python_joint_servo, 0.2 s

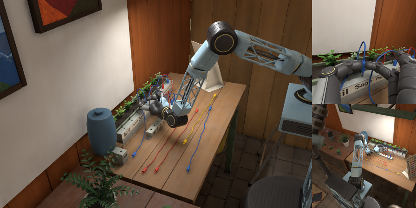R joints -29 61 -5 101 55 -74 75, 891 145 921, 90 -44 -3, -44 -90 5, 5, tips 0 -16 159, 30 95 176, 0 12 160, -30 95 176. Torso joints 509. Base. Camera 168 1403 1750, 40 -76 -51, -90 -44 -3
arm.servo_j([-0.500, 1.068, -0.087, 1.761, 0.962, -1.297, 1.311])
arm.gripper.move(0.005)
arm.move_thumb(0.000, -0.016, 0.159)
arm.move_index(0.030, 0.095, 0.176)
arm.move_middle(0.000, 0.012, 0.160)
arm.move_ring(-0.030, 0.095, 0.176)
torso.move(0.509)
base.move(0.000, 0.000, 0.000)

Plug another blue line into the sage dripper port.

arm.servo_j([-0.499, 1.070, -0.087, 1.760, 0.961, -1.298, 1.313])
arm.gripper.move(0.000)
arm.move_thumb(0.000, -0.002, 0.150)
arm.move_index(0.030, 0.094, 0.176)
arm.move_middle(0.000, -0.010, 0.145)
arm.move_ring(-0.030, 0.096, 0.175)
